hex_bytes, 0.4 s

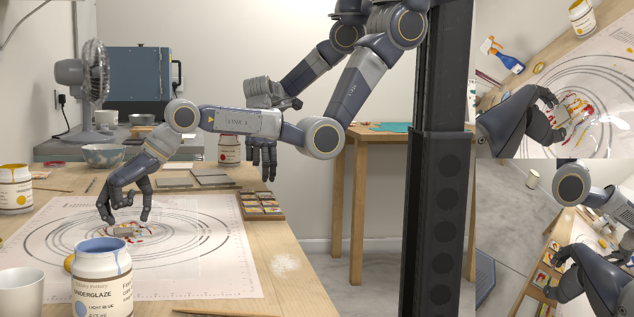R 75 270 1328, 0 100 0, 4 0 -100, 46, tips 15 16 125, 24 77 126, 6 78 126, -10 40 66, -21 39 60. L -225 308 1068, 0 100 0, 97 0 24, 50, tips 15 -15 124, 24 -80 125, 6 -79 125, -10 -40 66, -22 -39 59. Base. Camera 1206, 0 17 99, 100 0 0

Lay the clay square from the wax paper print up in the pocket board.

8008008008008008008408008008008008008008008008008008008008008008007FC7A380D8008008007A2800800800800800800800800800800800800800800800800800800
